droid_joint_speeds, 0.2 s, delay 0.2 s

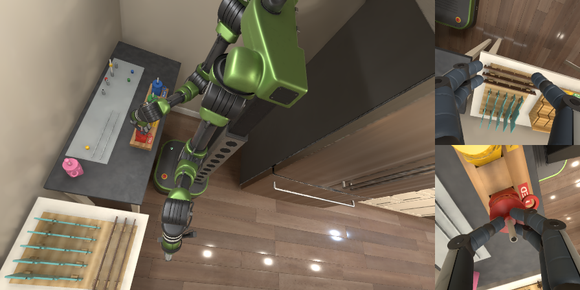R joints -58 8 95 -34 -91 -112, 354 127 971, -8 -1 -100, -97 24 8, 5, tips 0 -11 143, 12 12 146, -12 10 145. L joints 81 5 129 -14 -96 -165, 116 631 1151, 0 0 -100, -22 97 0, 70, tips 0 44 146, 12 -43 147, -12 -43 147. Torso joints 788. Base. Camera 213 655 2012, -24 -46 -85, -94 -13 33

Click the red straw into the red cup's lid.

[0.00, -0.01, 0.02, 0.00, -0.01, -0.01, 1.00, 0.000, -0.010, 0.010, 0.000, 0.009, 0.006, 0.000, 0.008, 0.005, 0.00, -0.01, 0.01, 0.00, 0.00, 0.00, 0.44, 0.000, 0.000, 0.000, 0.000, 0.000, 0.000, 0.000, 0.000, 0.000, 0.001, 0.000, 0.000, 0.00]
